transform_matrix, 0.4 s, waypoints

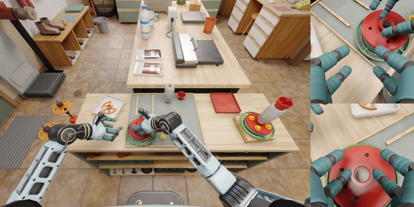R 452 80 88, 36 61 -71, 86 -51 0, 54, tips 19 -35 131, 19 35 131, -19 24 133, -19 -25 133. L 421 190 113, 48 -52 -71, -74 -67 -1, 36, tips 19 26 131, 19 -26 131, -19 -26 131, -19 26 132. Base. Head 0 53. Camera 127 1 685, 60 0 -80, 0 -100 0
right matrix: 0.358 0.861 0.362 0.452 0.608 -0.509 0.609 0.080 0.709 0.002 -0.705 0.088; gripper: 0.054; thumb: 0.019 -0.035 0.131; index: 0.019 0.035 0.131; middle: -0.019 0.024 0.133; ring: -0.019 -0.025 0.133
left matrix: 0.469 -0.743 0.477 0.421 -0.528 -0.669 -0.523 0.190 0.708 -0.006 -0.706 0.113; gripper: 0.036; thumb: 0.019 0.026 0.131; index: 0.019 -0.026 0.131; middle: -0.019 -0.026 0.131; ring: -0.019 0.026 0.132
base: 0.000 0.000 0.000
head: -0.001 0.920

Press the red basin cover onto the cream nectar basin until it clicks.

right matrix: 0.363 0.856 0.367 0.452 0.599 -0.516 0.612 0.078 0.713 -0.002 -0.701 0.069; index: 0.019 0.036 0.131; middle: -0.019 0.010 0.129; ring: -0.019 -0.012 0.130
left matrix: 0.469 -0.743 0.477 0.421 -0.528 -0.669 -0.523 0.190 0.708 -0.006 -0.707 0.113; ring: -0.019 0.026 0.131
